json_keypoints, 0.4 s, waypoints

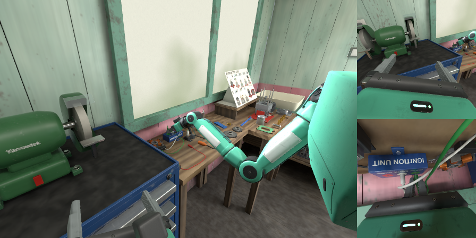R 772 -300 65, 80 -4 -59, 5 100 -1, 11. L 512 348 282, 86 -51 -7, -50 -79 -34, 110. Base. Camera 320 482 539, 41 -82 -40, -89 -45 1
{"right": {"points": [676.0, -294.5, 136.3, 771.6, -315.0, 65.0, 773.1, -284.4, 64.8]}, "left": {"points": [409.3, 409.3, 290.8, 479.3, 296.2, 260.1, 544.8, 399.4, 304.4]}, "base": [0.0, 0.0, 0.000]}

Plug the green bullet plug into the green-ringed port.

{"right": {"points": [675.8, -293.8, 116.0, 770.9, -309.0, 43.7, 771.9, -288.7, 43.6]}, "left": {"points": [410.1, 409.3, 290.4, 480.1, 296.2, 259.7, 545.5, 399.4, 304.1]}, "base": [0.0, 0.3, 0.000]}
